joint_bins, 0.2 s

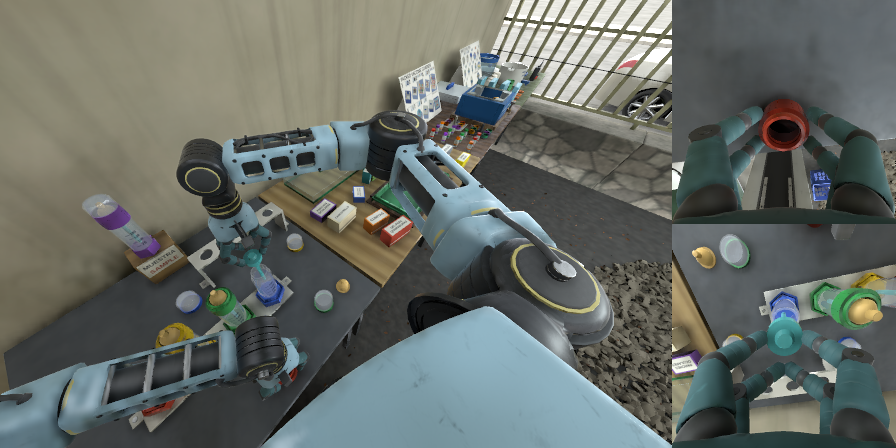R joints 92 30 -91 98 92 -90 -22, 462 -78 209, -1 0 -100, 0 100 0, 32, tips 19 -23 131, 19 25 131, -19 7 126, -19 -5 125. L joints 71 14 -110 117 -118 78 21, 254 -12 29, 0 0 -100, 2 -100 0, 44, tips 19 31 131, 19 -30 131, -19 -30 131, -19 30 131. Torso joints 716. Base. Camera 114 -50 633, 51 -41 -76, -63 -78 0

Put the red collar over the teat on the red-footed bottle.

121 128 122 127 121 137 128 39 128 128 128 128 128 128 128 128 128 128 128 128 128 128 127 127 127 127 128 104 128 134 129 128 118 129 128 119 129 128 138 129 127 128 128 128
